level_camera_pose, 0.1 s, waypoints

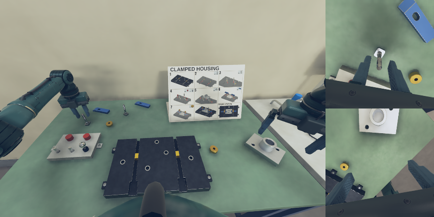R 380 316 230, 0 100 1, 81 1 -58, 110. L -419 434 468, 0 100 -1, 95 0 30, 36. Base. Head -3 40. Camera 503, 0 64 77, 100 0 0
R595579307500600501581501442110 L395608367500600499595500530036 B500500500 E500500

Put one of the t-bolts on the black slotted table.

L395613367499600500595501530036 B501500500
